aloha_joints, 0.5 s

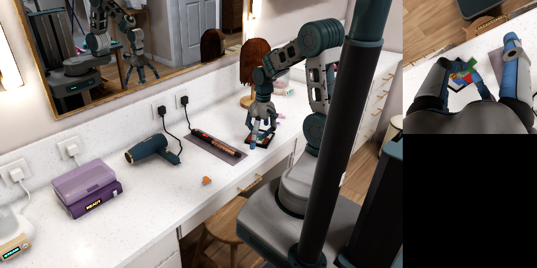R joints 76 -63 12 125 -1 43 -35, 403 -229 86, 0 1 -100, 92 38 0, 16, tips 0 -18 157, 98 0 156, 0 17 157, -97 0 155. Torso joints 571. Base. Camera -237 628 774, 64 -54 -54, -66 -75 -4
[1.329, -1.102, 0.210, 2.179, -0.009, 0.757, -0.615, 0.10, 0.000, -0.018, 0.157, 0.098, 0.000, 0.156, 0.000, 0.017, 0.157, -0.097, 0.000, 0.155, 0.571, 0.000, 0.000, 0.000]

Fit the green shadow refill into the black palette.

[1.331, -0.884, 0.454, 1.925, 0.006, 0.762, -0.813, 0.01, 0.000, -0.011, 0.153, 0.098, 0.000, 0.156, 0.000, 0.006, 0.151, -0.098, 0.000, 0.155, 0.571, 0.000, 0.000, 0.000]
